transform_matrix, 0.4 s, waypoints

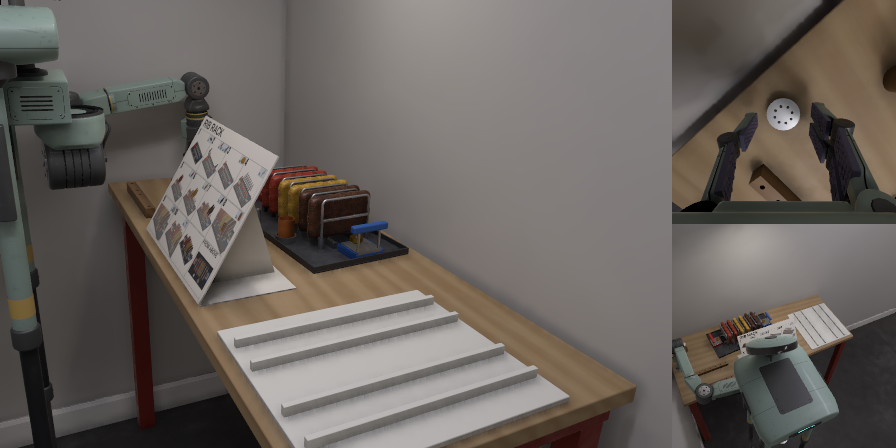R 597 448 33, 7 10 -99, 80 -61 0, 63. Base. Camera 173 -1331 505, 42 84 -34, 90 -43 5
matrix: 0.602 0.795 0.074 0.597 0.789 -0.607 0.097 0.448 0.122 0.000 -0.993 0.033; gripper: 0.063
base: 0.000 0.000 0.000

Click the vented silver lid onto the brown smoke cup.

matrix: 0.602 0.795 0.074 0.597 0.789 -0.607 0.097 0.450 0.122 0.000 -0.993 0.014
